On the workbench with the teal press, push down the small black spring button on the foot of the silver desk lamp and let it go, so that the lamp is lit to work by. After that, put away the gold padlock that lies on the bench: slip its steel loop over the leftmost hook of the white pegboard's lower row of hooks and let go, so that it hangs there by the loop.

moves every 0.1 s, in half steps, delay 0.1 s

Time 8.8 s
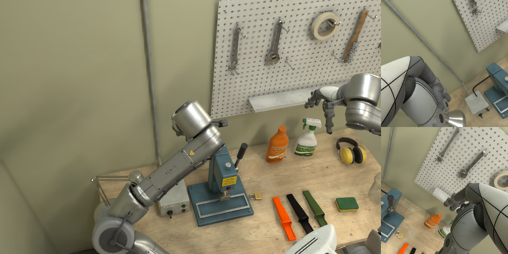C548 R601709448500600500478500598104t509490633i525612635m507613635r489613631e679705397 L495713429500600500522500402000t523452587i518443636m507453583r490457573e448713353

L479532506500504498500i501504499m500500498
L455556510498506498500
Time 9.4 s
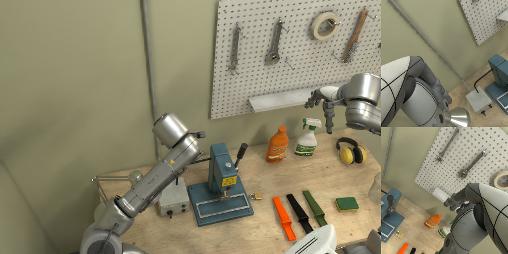C548 R601709448500600500478500598104t509490633i525612635m507613635r489613631e679705397 L480730432501600498517497401000t523452587i519448635m507453580r489457571e439723348

L403582497498502502500
L403582495e471540446
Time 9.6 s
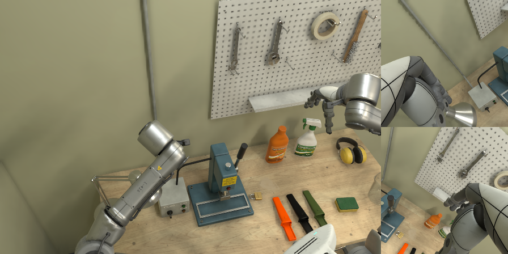C548 R600709448500600500478500598104t509490633i525612635m507613635r489613631e679705397 L470739432501600497516497401000t523452587i519448635m507453580r489457571e434729343

L405582495500498502500
L406584493500498502500
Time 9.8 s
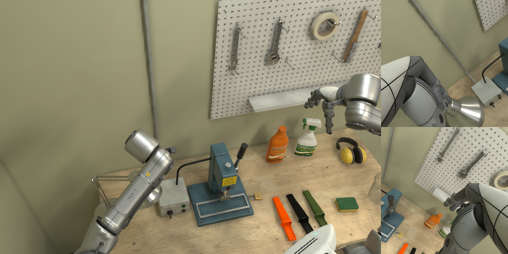C548 R601709448500600500478500598104t509490633i525612635m507613635r489613631e679705397 L460747432500600496516496401000t523452587i519448635m507453580r489457571e431733337

L408586491499498504500
L410592490499500504500
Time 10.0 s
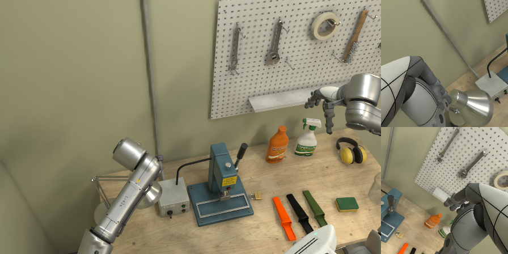C548 R601709448500600500478500598104t509490633i525612635m507613635r489613631e679705397 L450756432500600496516496401000t523452587i519448635m507453580r489457571e429737331

L415594488501502504500
L421598488
